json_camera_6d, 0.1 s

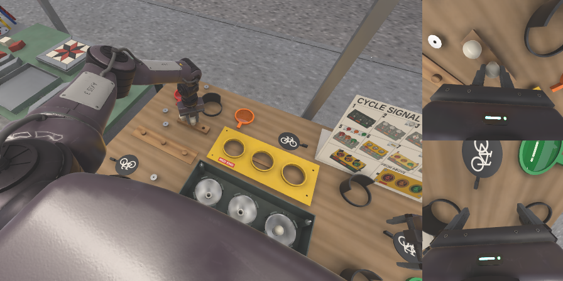R 580 317 573, 0 53 85, -24 82 -52, 110. L -88 -97 884, 0 53 85, 96 -25 15, 30. Base. Camera 746, 0 -53 -85
{"right": {"position": [0.580, 0.317, 0.573], "rotation": [0.972, 0.201, -0.123, -0.236, 0.823, -0.517], "gripper": 0.110}, "left": {"position": [-0.088, -0.097, 0.884], "rotation": [-0.290, -0.813, 0.505, 0.957, -0.248, 0.150], "gripper": 0.030}, "base": [0.000, 0.000, 0.000]}

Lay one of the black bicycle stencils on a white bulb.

{"right": {"position": [0.634, 0.327, 0.579], "rotation": [0.905, 0.358, -0.229, -0.425, 0.768, -0.480], "gripper": 0.110}, "left": {"position": [-0.088, -0.097, 0.884], "rotation": [-0.290, -0.812, 0.506, 0.957, -0.249, 0.149], "gripper": 0.022}, "base": [0.000, 0.000, 0.000]}
